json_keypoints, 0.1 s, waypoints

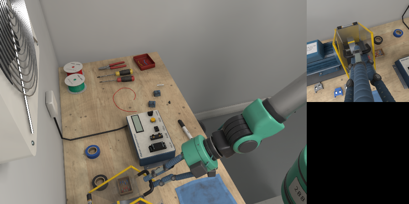R 732 -111 249, 80 -13 -58, 20 -86 47, 17. Camera 849 284 951, -22 -70 -68, -96 29 0
{"arm": {"points": [636.0, -95.4, 319.2, 728.6, -94.7, 240.7, 736.2, -126.7, 258.2]}}

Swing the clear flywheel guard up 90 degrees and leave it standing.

{"arm": {"points": [705.3, -98.7, 409.9, 785.1, -102.1, 319.8, 791.2, -119.3, 328.1]}}
